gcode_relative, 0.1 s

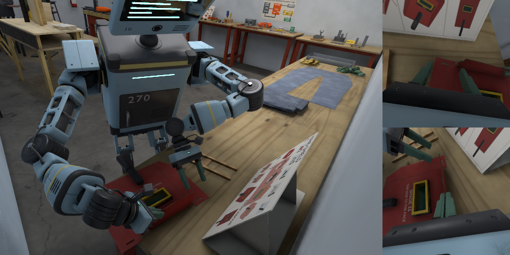R 560 -125 876, -18 72 -67, 97 23 -2, 1. L 483 40 877, 68 11 -72, 22 -97 6, 66. Base. Camera 991 -276 1468, -75 41 -52, 44 89 7

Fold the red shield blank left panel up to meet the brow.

T1 G91 G1 X-0.6 Y-0.1 Z0.1 A0.3 B-0.9 C0.1 S0.3
T2 G91 G1 X-1.3 Y0.4 Z-6.4
